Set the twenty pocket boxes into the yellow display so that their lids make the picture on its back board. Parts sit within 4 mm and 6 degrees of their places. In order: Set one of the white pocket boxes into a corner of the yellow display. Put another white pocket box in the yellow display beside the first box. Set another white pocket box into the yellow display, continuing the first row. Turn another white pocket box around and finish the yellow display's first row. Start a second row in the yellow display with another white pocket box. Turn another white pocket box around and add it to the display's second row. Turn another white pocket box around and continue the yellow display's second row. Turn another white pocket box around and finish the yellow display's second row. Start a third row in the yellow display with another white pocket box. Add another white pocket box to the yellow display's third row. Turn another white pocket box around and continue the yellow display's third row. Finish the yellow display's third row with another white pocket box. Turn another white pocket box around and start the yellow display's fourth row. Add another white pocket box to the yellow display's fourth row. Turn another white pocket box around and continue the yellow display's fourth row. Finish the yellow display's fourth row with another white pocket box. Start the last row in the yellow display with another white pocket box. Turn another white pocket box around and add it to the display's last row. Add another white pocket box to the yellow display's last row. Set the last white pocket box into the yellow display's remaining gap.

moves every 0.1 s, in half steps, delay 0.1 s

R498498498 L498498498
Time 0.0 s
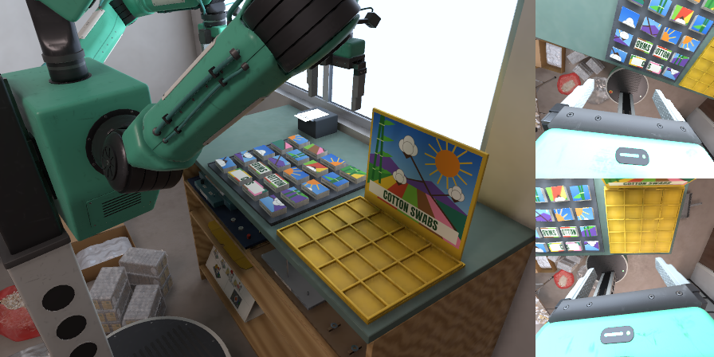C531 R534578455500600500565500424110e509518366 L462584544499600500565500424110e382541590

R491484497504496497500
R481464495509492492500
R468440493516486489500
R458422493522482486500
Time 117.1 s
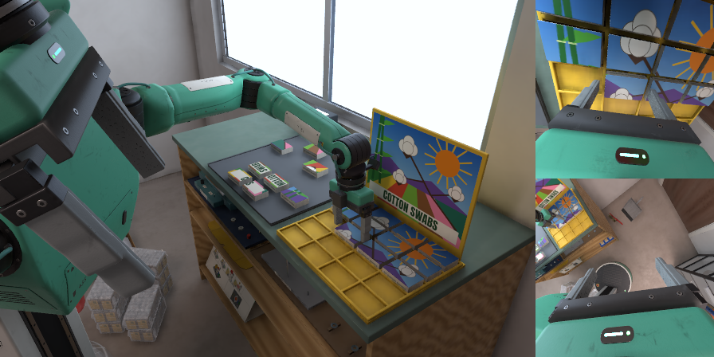C531 R481543308537592514516509402110e389525250 L546662453505600491551490414090e485591527

L470468536502498502500
L457478554
L449488568503498504500
L443496577505498503500
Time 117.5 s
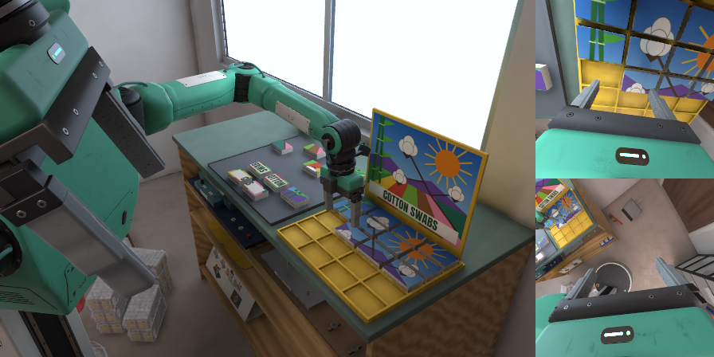C531 R481543308537592514516509402110e389525250 L540656461504600492552491415090e479588533

L441498578505498503500
L440500576505498503500
L440500576505500503500
L441500578507500503500
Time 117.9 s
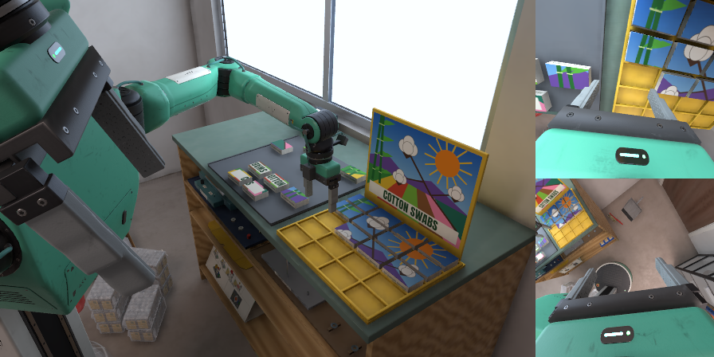C531 R481543308537592514516509402110e389525250 L528656477502600496553495415090e464587544

L443500577
L447502568504498501500
L453504557504498501500
L467504540
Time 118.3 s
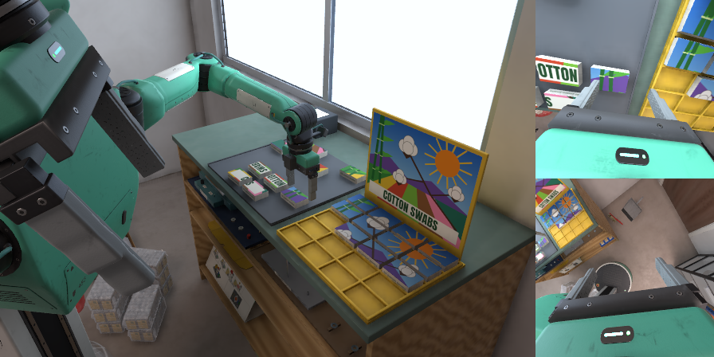C531 R481543308537592514516509402110e389525250 L516656493501600499554498416090e447585551

L480502526502498502500
L490500512
L496500503500500502500
hold
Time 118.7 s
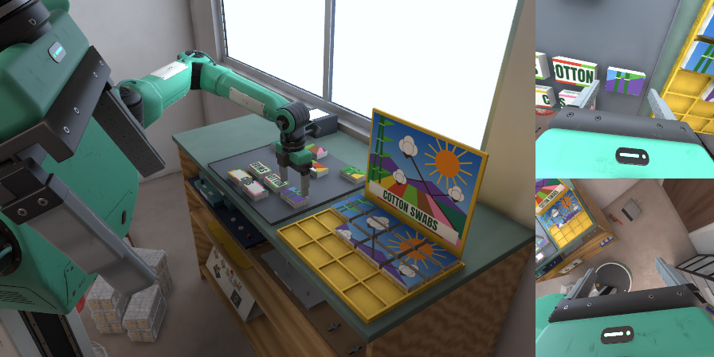C531 R481543308537592514516509402110e389525250 L513657497500600500554500416090e441584553

hold
L498514498
L498530498
L500534500500502500500
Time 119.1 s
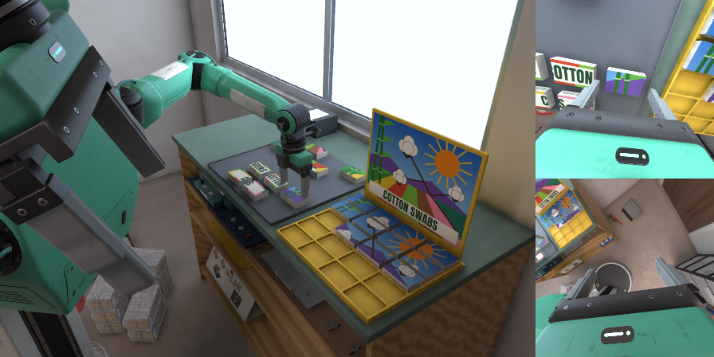C531 R481543308537592514516508402110e389525250 L513660497500600500554500416090e441584553

L500528500
L498516500
hold
hold
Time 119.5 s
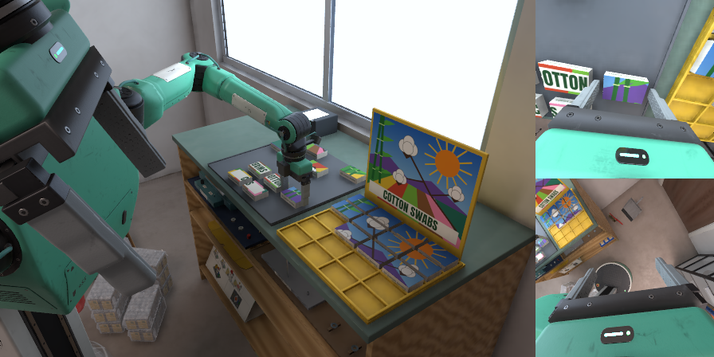C531 R481543308537592514516508402110e389525250 L513665497500600500554500416090e443585553

L498498498500500498497
hold
L498498500500500500497
hold
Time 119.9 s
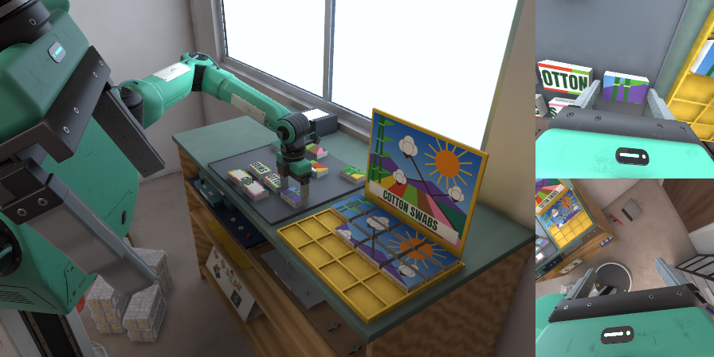C531 R481543308537592514516508402110e389525250 L513665497500600500554500416084e442585553

L500498498500500500497
hold
L498498500500500500497
hold
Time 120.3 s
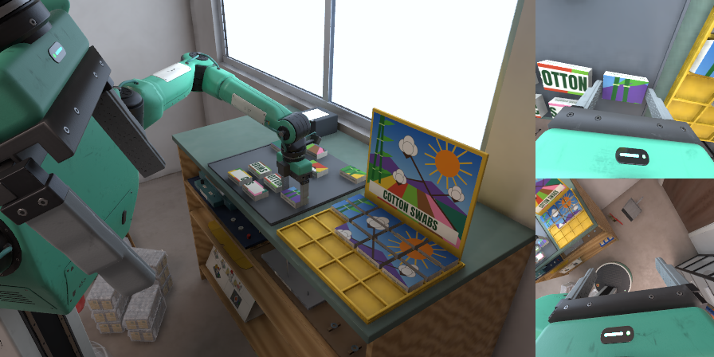C531 R481543308537592514516509402110e389525250 L513665497500600500554500416078e443585553

L498498500500500500497
hold
L498498498502500500497
hold
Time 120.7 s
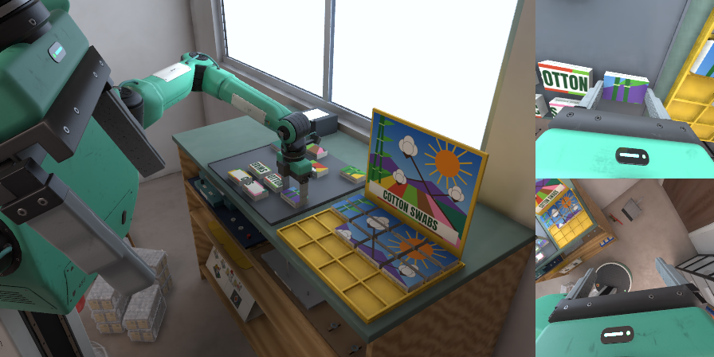C531 R481543308537592514516508402110e389525250 L513665497500600500554500416075e443585553

L498494498500500500497
L500476498
L503456495500500498500
L515452481499500496500
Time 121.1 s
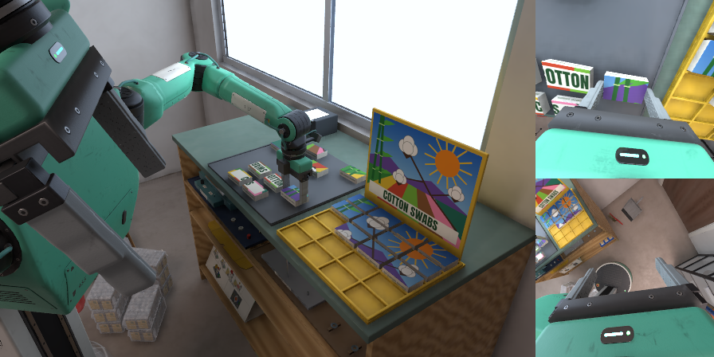C531 R481543308537592514516508402110e389525250 L513662497500600500554500416074e443585553

L526458465499500494500
L542472448499502492500e552500485
L554484436498502490500e565500478
L558494429498502488500
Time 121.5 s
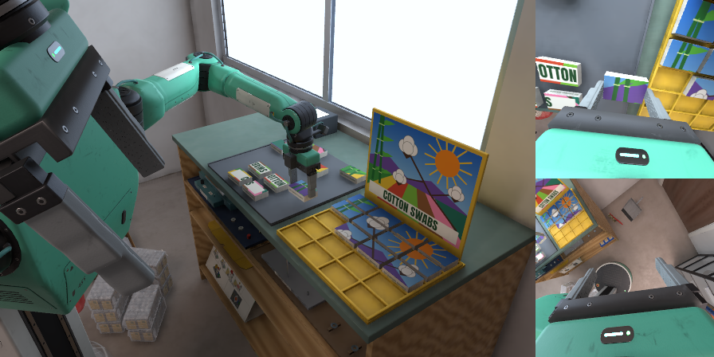C531 R481543308537592514516508402110e389525250 L518655491504600499553498415074e448584551

L558500429498502486500
L552504436498500488500
L545506443498500490500
L531504460497502492500
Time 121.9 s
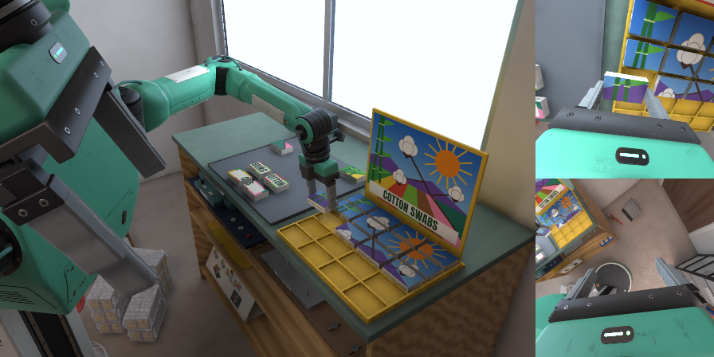C531 R481543308537592514516508402110e389525250 L532655475512599498552492415074e462586545

L518504474497502494500
L506500489
L501500496
hold
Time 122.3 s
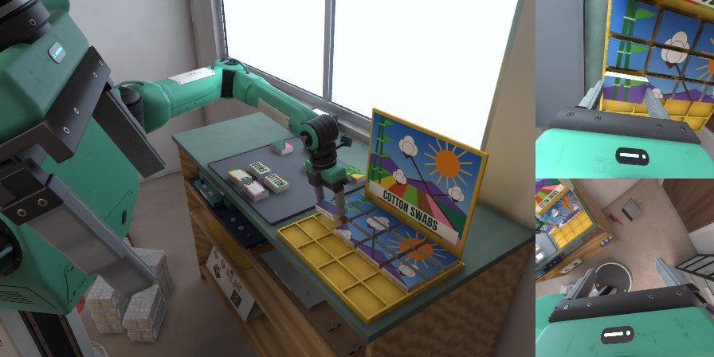C531 R481543308537592514516508402110e389525250 L536656470515599497551489415074e468587542

hold
L498514500
L498528500
L498528498502500500500
L498514498
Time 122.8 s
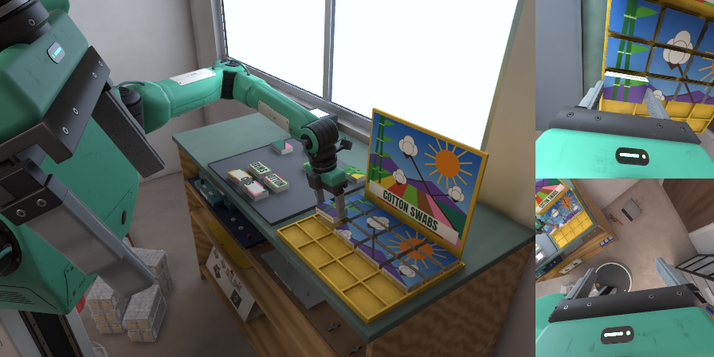C531 R481543308537592514516509402110e389525250 L536659470516599496551489415074e468588541

L494508501
L490508502498500502500
L494510501492502512500
L500510502487502521516
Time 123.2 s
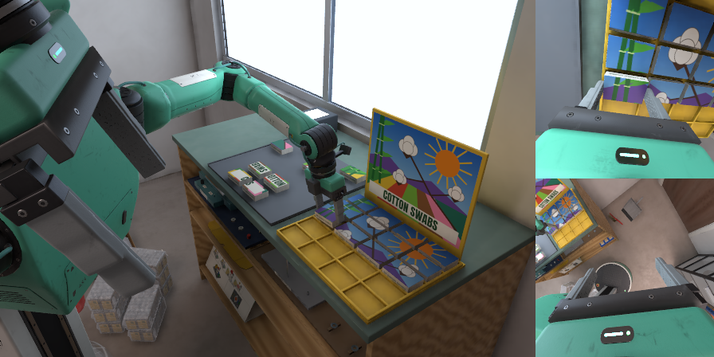C531 R481543308537592514516509402110e389525250 L535662470515599497551490415074e468589541

L500506500491502516500
L500500500
hold
hold
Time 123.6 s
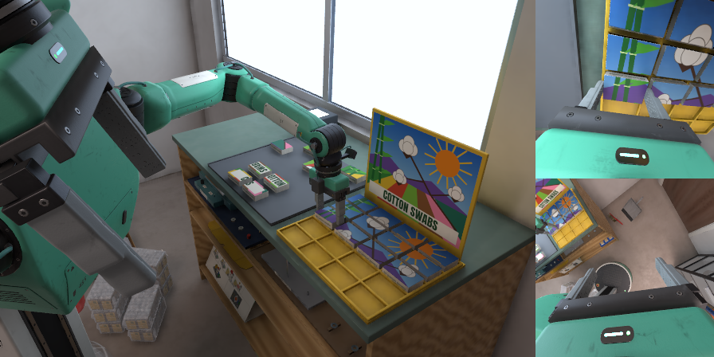C531 R481543308537592514516509402110e389525250 L535664470505599491551490415074e469590540

hold
hold
hold
L498496500
L498482502500498500500
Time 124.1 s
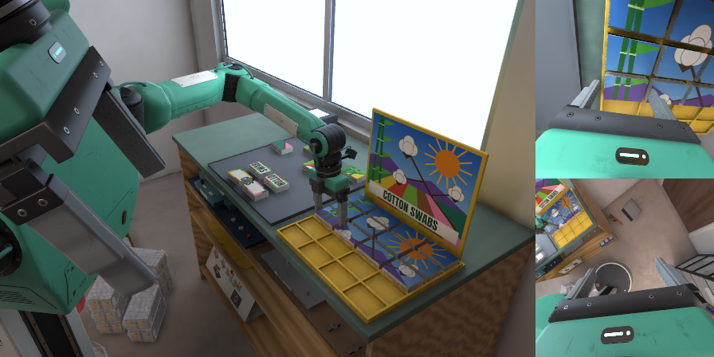C531 R481543308537592514516509402110e389525250 L535664470505599491551490415090e469590540

L495466507500494500500
L491464528500478500500
L485470551500458502500
L477480579500438502500
